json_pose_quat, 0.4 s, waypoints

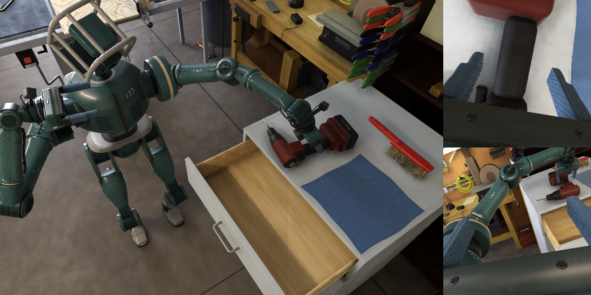R 268 -82 1375, 14 99 -7, 99 -15 -8, 110. L 602 547 1120, 10 45 -89, 98 -21 0, 76. Camera 1069 -119 2012, -54 32 -78, 53 85 -1
{"right": {"position": [0.268, -0.082, 1.375], "rotation": [0.466, -0.571, -0.457, -0.498], "gripper": 0.110}, "left": {"position": [0.602, 0.547, 1.120], "rotation": [0.149, -0.754, -0.612, -0.187], "gripper": 0.076}}

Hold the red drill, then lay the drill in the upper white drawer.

{"left": {"position": [0.606, 0.572, 1.074], "rotation": [0.150, -0.751, -0.615, -0.186]}}
